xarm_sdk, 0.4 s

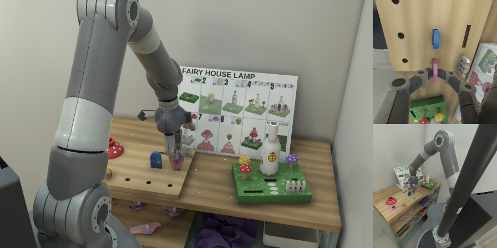R 525 249 89, 11 -3 -99, 81 58 7, 5, tips 0 -15 176, 30 124 157, 0 13 179, -30 125 157. Camera -173 -591 828, 57 65 -50, 75 -66 0
arm.set_servo_cartesian([524.7, 248.8, 89.3, 175.9, 5.1, 125.4])
arm.set_gripper_position(29)
arm.move_thumb(0.0, -15.5, 176.1)
arm.move_index(30.3, 124.3, 157.1)
arm.move_middle(0.0, 13.0, 178.6)
arm.move_ring(-30.3, 124.9, 156.7)

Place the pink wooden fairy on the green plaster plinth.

arm.set_servo_cartesian([539.4, 222.5, 129.3, 175.8, 4.9, 126.1])
arm.set_gripper_position(0)
arm.move_thumb(0.0, -1.5, 169.2)
arm.move_index(30.3, 112.1, 166.5)
arm.move_middle(0.0, -8.9, 167.5)
arm.move_ring(-30.3, 112.8, 166.4)
